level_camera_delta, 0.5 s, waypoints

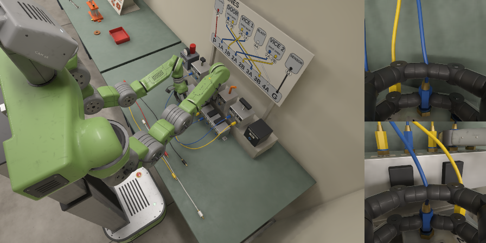R 138 927 763, -16 95 27, -51 -31 80, 0, tips 18 -3 129, 18 7 129, -18 12 129, -18 -11 129. L 25 1015 784, 18 95 -26, -51 31 80, 0, tips 18 6 130, 18 -4 130, -18 -12 130, -18 12 130. Base. Camera 1049, 2 84 54, 100 -2 0

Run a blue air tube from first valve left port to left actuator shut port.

R508500504500500500501t501510491i500482487m500480487r500519487 L508499506500500500500t500491492i500516486m500519487r500481486 B500500500
